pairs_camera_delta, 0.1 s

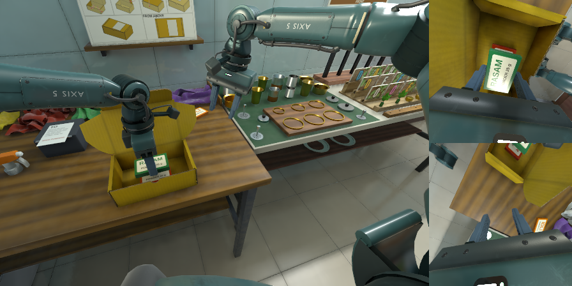R 22 -94 512, -20 74 64, -88 -42 21, 50. L -175 54 509, -1 76 65, 34 61 -72, 59. Base. Camera 439, 0 -77 -64

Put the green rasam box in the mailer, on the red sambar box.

R: position x=+0 y=+0 z=+0 | L: position x=+0 y=+20 z=+17 rotation rx=+0.1 ry=+0.0 rz=-0.1 grip=-1 | base forward=+0 left=+0 turn_left=+0.0
